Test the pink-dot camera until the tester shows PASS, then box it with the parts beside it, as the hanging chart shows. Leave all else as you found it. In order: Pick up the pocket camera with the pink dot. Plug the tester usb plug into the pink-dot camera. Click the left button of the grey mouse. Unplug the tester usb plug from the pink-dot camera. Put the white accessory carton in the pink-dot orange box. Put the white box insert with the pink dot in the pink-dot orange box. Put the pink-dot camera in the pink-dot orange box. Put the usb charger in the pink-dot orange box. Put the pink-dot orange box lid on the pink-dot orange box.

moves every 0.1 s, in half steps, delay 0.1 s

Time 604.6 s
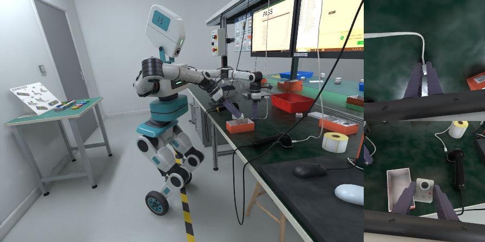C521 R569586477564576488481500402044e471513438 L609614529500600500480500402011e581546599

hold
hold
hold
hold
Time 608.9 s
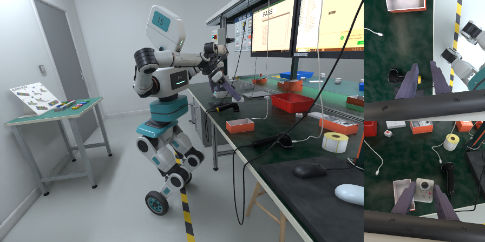C521 R569563477564576488481500402044e466504441 L550566540511599509403513478030e573507602

R500544500e500544500 L500542500e500544500
R500540500e500540500 L500540500e500542500
R500530500e498534501 L500532500e500534500
R500514500 L500516500
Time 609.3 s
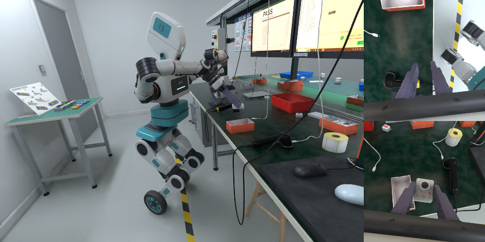C521 R569572477564576488481500402044e466513441 L550575540511599509403513478030e574516602

hold
hold
hold
hold
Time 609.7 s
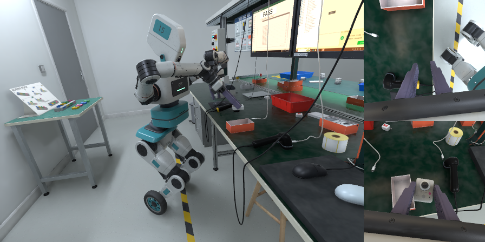C521 R569573477564576488481500402044e466515441 L550576540511599509403513478030e573518602

L500500500
B494500493
B484500481
R496498500 B471501466
L496498500 B460502453
